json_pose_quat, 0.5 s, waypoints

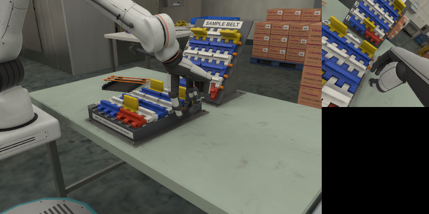R 453 -459 61, 0 1 -100, 100 0 0, 21, tips 21 45 177, 34 87 178, 9 88 178, -14 57 94, -30 55 85. Base. Camera -164 -1003 402, 64 68 -37, 72 -70 -3
{"arm": {"position": [0.453, -0.459, 0.061], "rotation": [0.003, -0.707, -0.707, -0.001], "gripper": 0.021, "thumb": [0.021, 0.045, 0.177], "index": [0.034, 0.087, 0.178], "middle": [0.009, 0.088, 0.178], "ring": [-0.014, 0.057, 0.094], "little": [-0.030, 0.055, 0.085]}, "base": [0.000, 0.000, 0.000]}

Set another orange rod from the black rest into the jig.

{"arm": {"position": [0.457, -0.423, 0.120], "rotation": [0.003, -0.750, -0.662, -0.002], "thumb": [0.021, 0.045, 0.176], "index": [0.034, 0.088, 0.178], "middle": [0.009, 0.087, 0.178], "ring": [-0.014, 0.057, 0.093]}}
